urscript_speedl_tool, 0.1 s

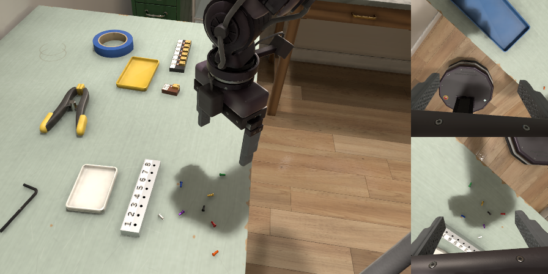R 50 401 391, 1 100 0, 61 0 -79, 98. L 60 316 -10, 0 100 0, -49 0 87, 110. Camera 545, 3 72 70, 100 -5 0

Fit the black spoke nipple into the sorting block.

speedl(in_tool([-0.147, 0.039, 0.205, 0.00, 0.01, -1.36]), a=5) # right
rq_move(121) # right
speedl(in_tool([0.000, 0.000, 0.000, 0.00, 0.00, 0.00]), a=5) # left
rq_move(0) # left
